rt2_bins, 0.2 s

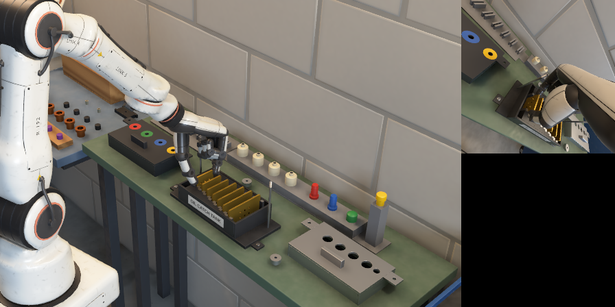R 564 -42 77, -6 -24 -97, 98 -21 -1, 29, tips 21 32 176, 21 101 178, 9 64 89, -14 61 79, -31 59 72. Base. Camera -578 -896 1059, 69 47 -54, 57 -82 2

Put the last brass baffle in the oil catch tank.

0 128 128 125 128 128 128 226 128 117 130 127 139 130 128 128 128 128 128 128 128 128 128 128 128 128
